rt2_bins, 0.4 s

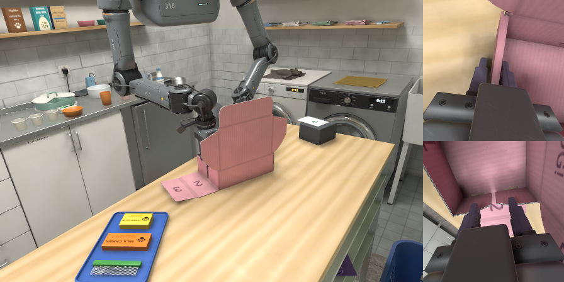R 353 -103 85, 0 0 -100, 100 -3 0, 51. L 370 123 27, 55 2 -83, -3 -100 -4, 24. Base. Camera 1169 -541 559, -80 45 -40, 51 86 -6

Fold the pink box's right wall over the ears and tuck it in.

0 128 116 143 128 128 104 226 128 128 128 128 128 128 191 128 128 128
